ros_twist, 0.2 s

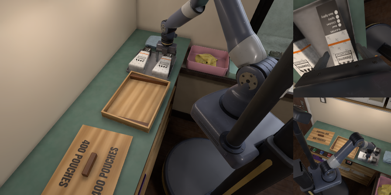R 562 74 841, -1 0 -100, -70 -72 1, 89. Base. Camera -203 573 1493, 60 -30 -74, -42 -91 2

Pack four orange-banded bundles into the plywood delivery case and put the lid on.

twist: {linear: {x: 0.000, y: 0.000, z: 0.000}, angular: {x: 0.00, y: 0.00, z: 0.00}}
gripper: {position: 0.069}
cmd_vel: {linear: {x: 0.000, y: 0.000}, angular: {z: 0.00}}
